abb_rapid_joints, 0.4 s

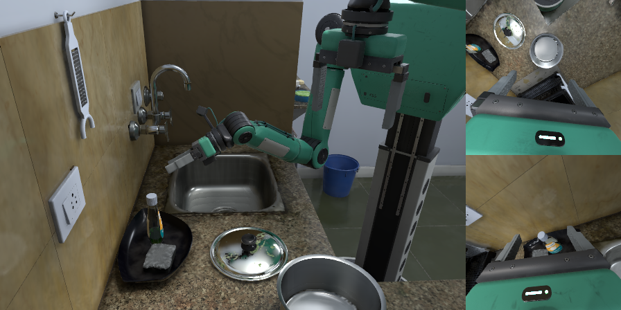R joints 14 -3 8 108 -28 -59 -136, 673 -382 1070, 77 -47 -42, -62 -71 -35, 98. L joints 107 21 -91 76 104 -99 56, 661 79 1332, 0 0 -100, 0 100 0, 110. Torso joints 812. Camera 1190 297 1518, -67 -60 -44, -67 74 1
T_ROB_R: MoveAbsJ [13.7,-3.0,7.7,107.7,-28.3,-59.4,-135.8], vmax, fine, tool0;
T_ROB_R: g_MoveTo 98.0;
T_ROB_L: MoveAbsJ [106.9,20.5,-91.0,75.6,104.1,-98.6,56.1], vmax, fine, tool0;
T_ROB_L: g_MoveTo 110.0;
Set_torso [811.9];

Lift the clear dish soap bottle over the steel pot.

T_ROB_R: MoveAbsJ [8.5,-1.0,0.8,97.0,-39.8,-47.4,-136.1], vmax, fine, tool0;
T_ROB_L: MoveAbsJ [106.9,20.5,-91.0,75.5,104.1,-98.6,56.1], vmax, fine, tool0;
